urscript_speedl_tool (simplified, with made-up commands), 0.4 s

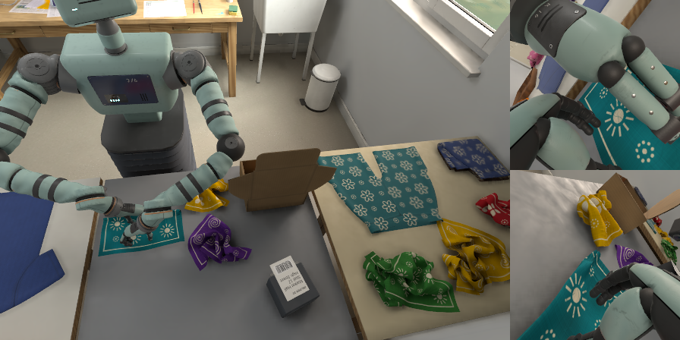R -344 893 417, 3 99 -10, 98 -1 20, 49, tips 13 8 105, 17 70 105, 4 70 105. L -331 894 348, 2 99 -10, 98 0 21, 49, tips 12 -8 104, 18 -70 105, 3 -70 105. Base. Camera 1704, 5 80 59, 100 -6 0

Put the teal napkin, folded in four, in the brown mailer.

right: speedl(in_tool([0.005, -0.002, 0.041, 0.01, 0.00, -0.01]), a=5)
right: rq_move(96)
right: set_thumb([0.000, 0.000, 0.000])
right: set_index([0.000, 0.000, 0.000])
right: set_middle([0.000, 0.000, 0.000])
left: speedl(in_tool([0.005, 0.001, 0.039, 0.00, 0.00, 0.01]), a=5)
left: rq_move(98)
left: set_thumb([0.000, 0.000, 0.000])
left: set_index([0.000, 0.000, 0.000])
left: set_middle([0.000, 0.000, 0.000])
set_base([0.000, 0.000, 0.000])
